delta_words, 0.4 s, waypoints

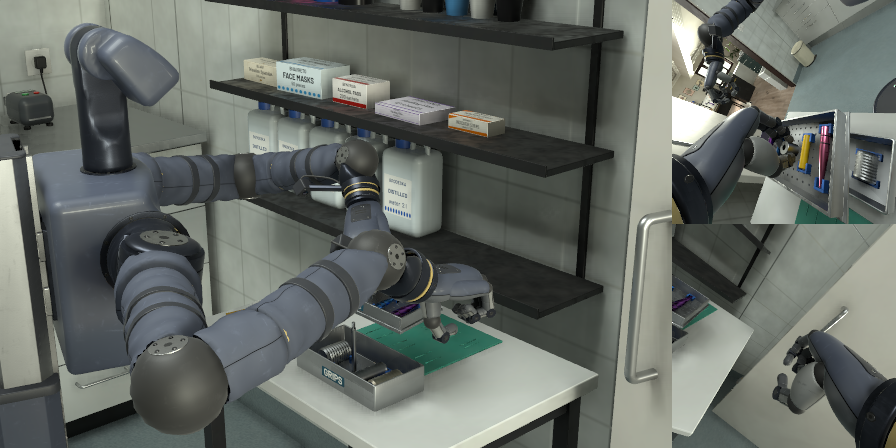R 161 567 1184, 27 94 21, 75 -34 56, 6, tips 18 32 106, 18 62 108, 7 43 74, -10 40 66, -21 39 59. L 39 622 1476, 18 97 -15, 10 14 99, 13, tips 15 -31 124, 25 -59 125, 6 -59 125, -10 -43 56, -22 -42 51. Camera 1589, -1 33 94, 100 2 0

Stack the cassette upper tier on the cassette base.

R right 0 open 1t500500500i500500500m500500500r500500500l500500500 L left 23 down 32 away 2 cw 11 tipleft 1 close 13t502479493i497512495m500509496r500500500l501501500
